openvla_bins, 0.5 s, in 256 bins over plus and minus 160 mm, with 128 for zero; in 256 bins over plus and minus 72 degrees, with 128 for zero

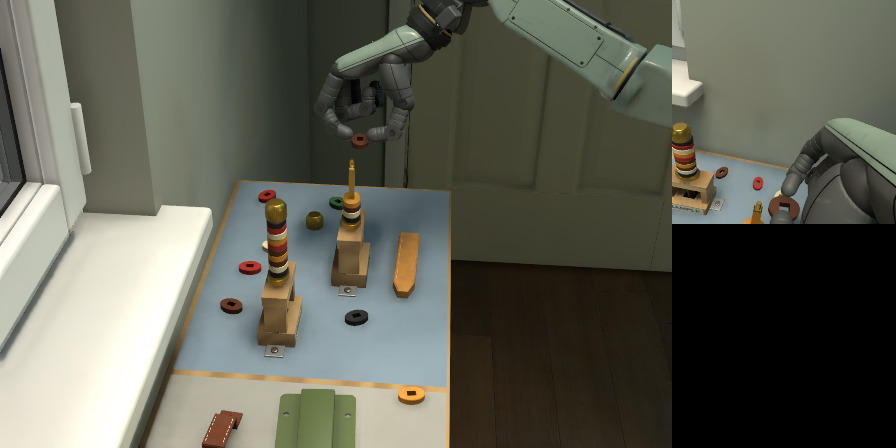R 30 -108 1315, -12 98 18, -95 -16 26, 9, tips 22 36 129, 24 73 131, 8 54 75, -13 52 67. Camera 813, 0 -84 -54

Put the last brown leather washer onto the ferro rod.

119 140 114 126 126 125 0 128 128 128 128 128 128 128 128 128 128 128 128
